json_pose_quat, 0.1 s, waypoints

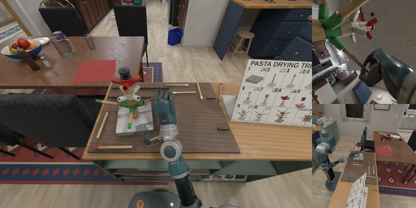R 483 -34 183, 98 -19 -3, 12 46 88, 2, tips 18 34 107, 19 56 108, 7 45 65, -10 43 57, -21 41 52. Base. Head 0 50. Camera 128 -2 535, 64 0 -77, 0 -100 0
{"arm": {"position": [0.483, -0.034, 0.183], "rotation": [0.629, 0.427, 0.579, 0.296], "gripper": 0.002, "thumb": [0.018, 0.034, 0.107], "index": [0.019, 0.056, 0.108], "middle": [0.007, 0.045, 0.065], "ring": [-0.010, 0.043, 0.057], "little": [-0.021, 0.041, 0.052]}, "base": [0.000, 0.000, 0.000], "head": [-0.001, 0.873]}

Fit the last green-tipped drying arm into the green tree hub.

{"arm": {"position": [0.483, -0.027, 0.179], "rotation": [0.630, 0.425, 0.580, 0.293], "gripper": 0.000, "thumb": [0.019, 0.038, 0.105], "index": [0.019, 0.051, 0.105], "middle": [0.007, 0.045, 0.064], "ring": [-0.010, 0.043, 0.056]}, "head": [-0.003, 0.872]}
